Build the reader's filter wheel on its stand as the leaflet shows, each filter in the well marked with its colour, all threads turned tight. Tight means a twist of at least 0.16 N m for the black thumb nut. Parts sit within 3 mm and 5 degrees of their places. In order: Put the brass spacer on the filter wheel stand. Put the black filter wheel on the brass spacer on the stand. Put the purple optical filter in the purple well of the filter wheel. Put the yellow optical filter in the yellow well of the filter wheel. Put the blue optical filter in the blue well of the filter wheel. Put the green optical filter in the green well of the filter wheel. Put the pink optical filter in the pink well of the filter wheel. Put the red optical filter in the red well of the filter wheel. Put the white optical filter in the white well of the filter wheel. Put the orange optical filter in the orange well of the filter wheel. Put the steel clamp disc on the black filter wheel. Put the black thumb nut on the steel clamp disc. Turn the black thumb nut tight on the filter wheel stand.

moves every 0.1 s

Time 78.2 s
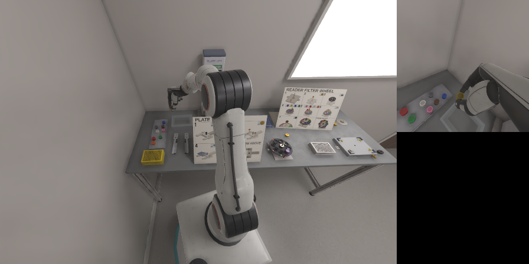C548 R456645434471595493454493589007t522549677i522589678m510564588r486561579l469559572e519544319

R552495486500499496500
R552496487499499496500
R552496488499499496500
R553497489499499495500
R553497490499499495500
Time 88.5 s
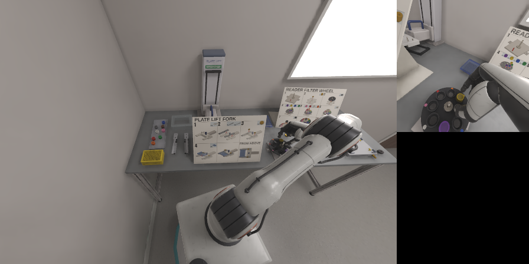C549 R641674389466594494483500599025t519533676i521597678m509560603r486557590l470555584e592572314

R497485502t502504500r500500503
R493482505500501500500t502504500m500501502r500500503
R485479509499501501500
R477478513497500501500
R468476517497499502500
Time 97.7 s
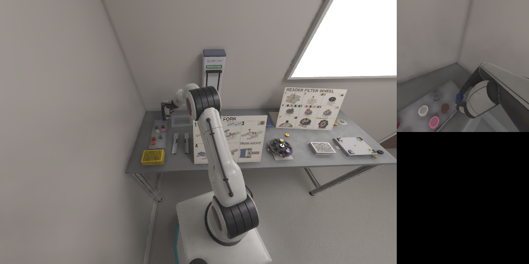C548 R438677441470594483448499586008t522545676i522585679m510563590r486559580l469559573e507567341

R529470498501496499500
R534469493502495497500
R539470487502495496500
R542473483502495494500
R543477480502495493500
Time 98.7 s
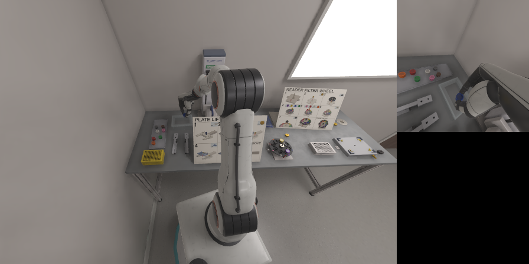C548 R481652425491599491436501577009t522545676i522585679m510564589r486560580l469559572e524542317

R548488482500498493500
R549489484499499493500
R550490487498499493500
R551491490497499494500
R551492493496499495500
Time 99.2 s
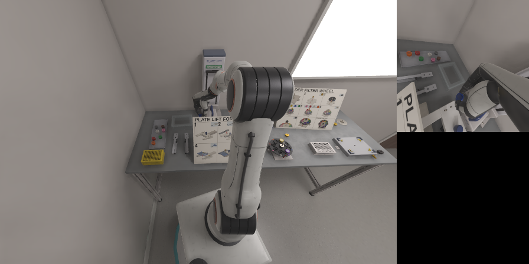C548 R509647418502600491435508576009t522545676i522585679m510564589r486560580l469559572e531537307

R552493496495498495500
R552494498494497495500
R553496500493495496500
R553498501492493496500
R553499500491492496500
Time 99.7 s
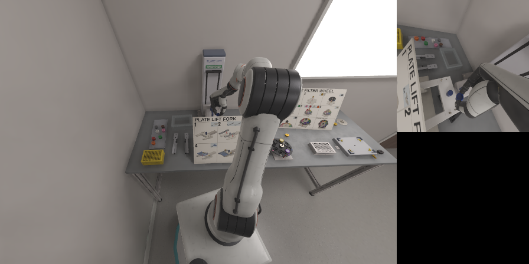C548 R537644417510598482430520569009t522545676i522585679m510564589r486560580l469559572e538540313

R553501499491492497500
R552503497492493498500
R552504493493495498500
R552505490495497499500
R551507487497500501500
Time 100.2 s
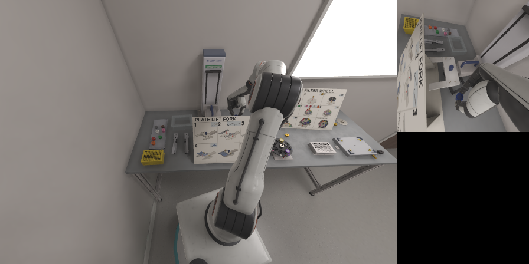C548 R566646414515595472424529558009t522545676i522586679m510564589r486560580l469559572e549548323

R552508485498502503500
R551508483498504503500
R550508482499505504500
R548508480500505504500
R550509478501505505500
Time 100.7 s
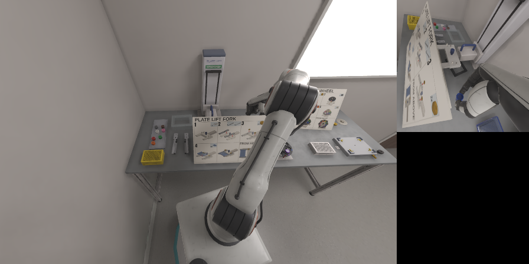C548 R594651405506595470426524563009t522545676i522586679m510564589r486560580l469559572e563554324

R549509478501506505500
R548510477501506506500
R547510476502506506500
R547510475502506506500
R546511474502506507500
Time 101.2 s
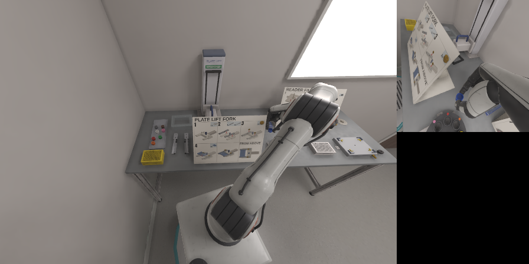C549 R617654394490596474432513572009t522545676i522586679m510564589r486560580l469559572e576561322

R545512473502506507500
R545513473502505507500
R543514474502505506500
R538516476501505505500
R531516480501504504500
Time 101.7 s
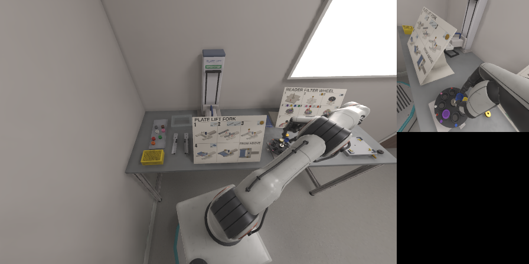C549 R640662380475595480439501580009t522545676i522586679m510564589r486560580l469559572e594579317

R522517487500502502500
R515517491499502500500
R506514496
R501510498499500499500
R499505500t502509498i501490497r500501499
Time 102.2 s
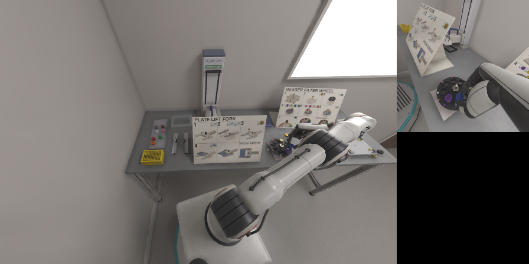C549 R648670375472594481442500582009t522545676i522586679m510564589r486560580l469559572e600589316

hold
hold
hold
hold
hold
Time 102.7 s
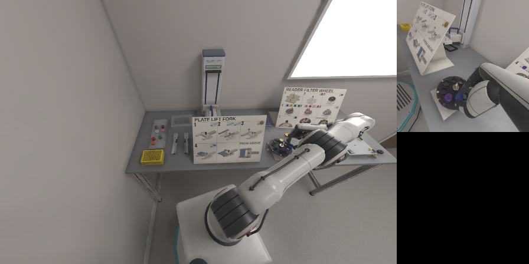C549 R648670375472594480442500581009t523545676i522585678m510564589r486561579l469559572e600590316

R497499500
hold
hold
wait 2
R499499499500499500500
hold
